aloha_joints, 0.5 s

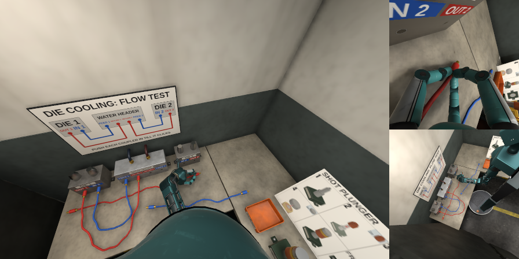R joints -33 0 86 -34 -55 148, 466 49 36, 41 -70 -59, -60 -69 40, 5, tips 0 -14 151, 5 3 147, -11 7 150. Torso joints 837. Base. Camera 110 8 851, 68 7 -73, 10 -99 0
[-0.575, 0.007, 1.508, -0.590, -0.955, 2.578, 0.04, 0.000, -0.014, 0.151, 0.005, 0.003, 0.147, -0.011, 0.007, 0.150, 0.837, 0.000, 0.000, 0.000]

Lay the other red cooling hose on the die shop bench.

[-0.575, -0.001, 1.574, -0.569, -1.005, 2.538, 0.00, 0.000, -0.005, 0.147, 0.002, 0.001, 0.146, 0.000, 0.001, 0.145, 0.837, 0.000, 0.000, 0.000]
